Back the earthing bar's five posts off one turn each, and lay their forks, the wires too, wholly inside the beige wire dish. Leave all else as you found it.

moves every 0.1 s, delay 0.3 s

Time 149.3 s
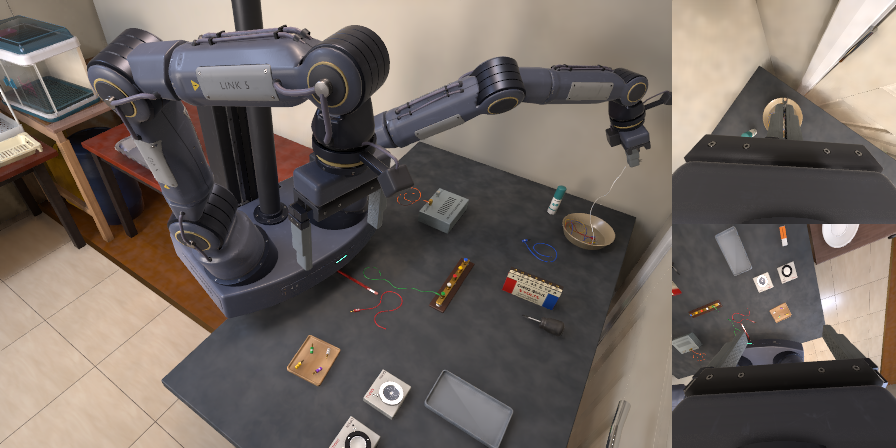C542 R502604353500600500424500435110e434563388 L687661480550587501493506400002e581599462

L500539489
L499538490
L497538493
L495539496
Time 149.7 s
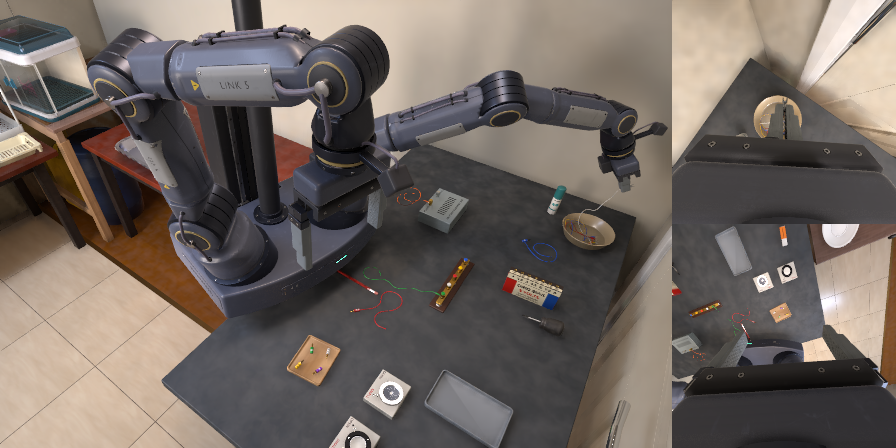C542 R502604353500600500424500435110e434563388 L688676477550587502493506400002e584604460

L493539500
L492537503e506516498
L490538507
L490536508
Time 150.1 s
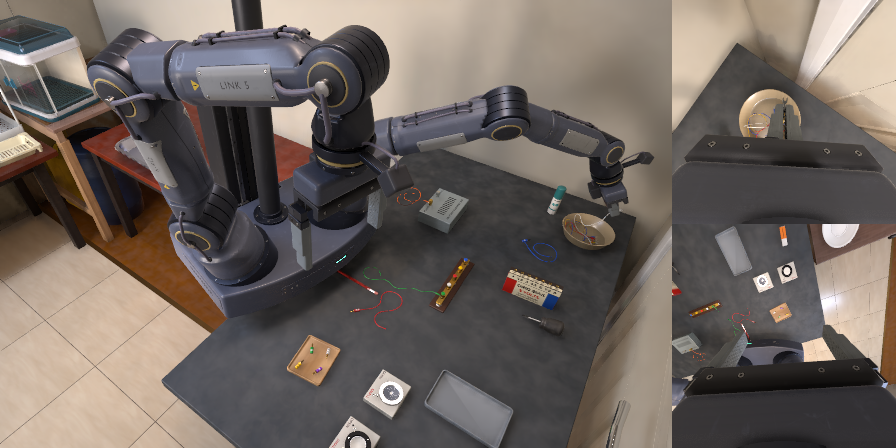C542 R502604353500600500424500435110e434563388 L687694474550587502493506400002e587611458

L491532508
L492525508
L494517505
L496510503
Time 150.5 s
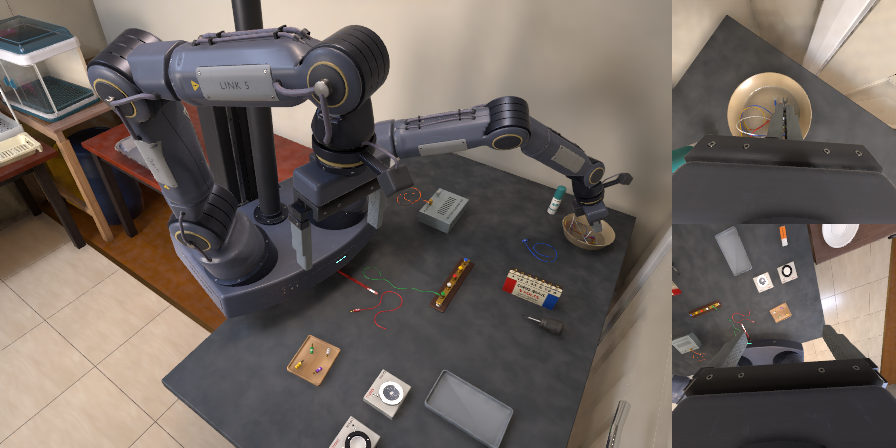C542 R502604353500600500424500435110e434563388 L683711477550587502493506400002e589617459

L497504501
hold
hold
hold
